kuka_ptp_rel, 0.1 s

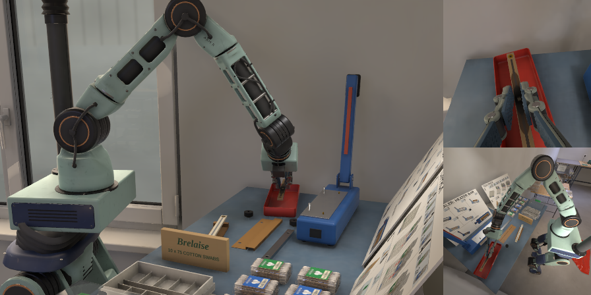R joints -2 40 12 109 69 41 46, 504 298 69, 6 73 -68, 100 -7 1, 15. Torso joints 364. Base. Camera 512 -1081 463, -13 97 -20, 99 13 -1

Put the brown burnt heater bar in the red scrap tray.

PTP_REL {A1 0.27, A2 1.09, A3 0.28, A4 -0.06, A5 0.66, A6 -0.51, A7 -1.33}
GRIP(7.1)
